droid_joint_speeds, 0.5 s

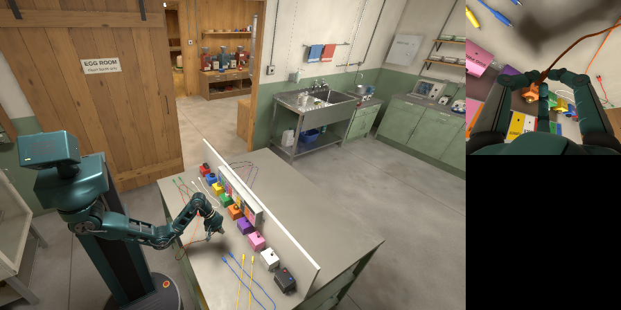R joints -82 37 104 -25 -109 -125, 157 504 985, -20 25 -95, -93 -34 11, 15, tips 0 -15 152, 14 8 152, -14 8 152. Torso joints 644. Base. Camera 814 205 1943, -72 42 -56, 48 87 3

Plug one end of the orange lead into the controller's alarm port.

[-0.15, 0.25, -0.94, -0.47, 0.08, 0.42, 1.00, 0.000, 0.002, 0.000, -0.002, -0.002, 0.000, 0.001, 0.000, 0.000, 0.000, 0.000, 0.000, 0.000]
